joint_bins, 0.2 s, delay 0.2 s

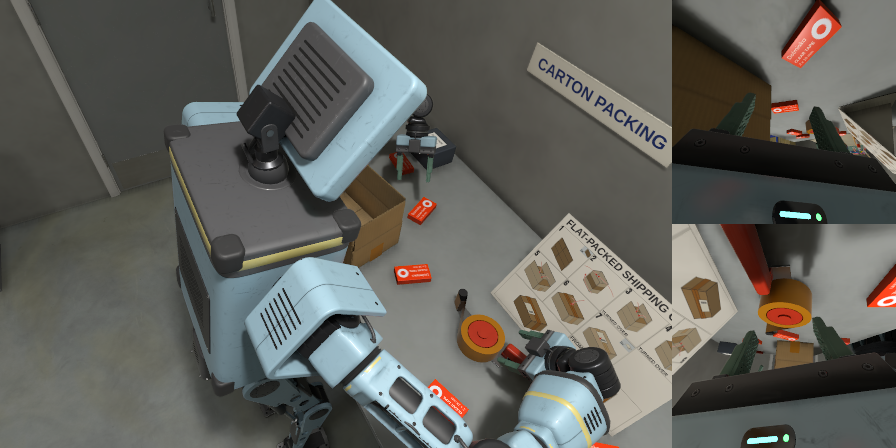R joints 59 66 -53 84 115 -79 75, 446 -369 117, -1 65 -76, -92 -30 -25, 74. L joints 84 33 -72 66 107 -90 75, 529 181 150, -25 -48 -84, 72 -67 17, 74. Torso joints 505. Base. Camera -141 -572 1066, 31 57 -76, 89 -45 2

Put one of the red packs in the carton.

136 131 121 118 88 129 96 171 131 113 109 126 97 137 124 171 128 128 128 128
